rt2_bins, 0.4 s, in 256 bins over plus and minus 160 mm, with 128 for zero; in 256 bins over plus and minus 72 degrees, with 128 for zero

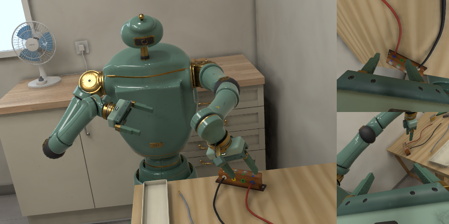R 410 2 175, 26 93 -27, 87 -34 -36, 110. L 675 326 85, -16 46 -87, -43 -83 -36, 70. Camera 1763 229 708, -93 -9 -35, -6 99 -11

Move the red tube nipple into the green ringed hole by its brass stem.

0 128 128 128 128 128 128 0 119 137 100 128 128 128 215
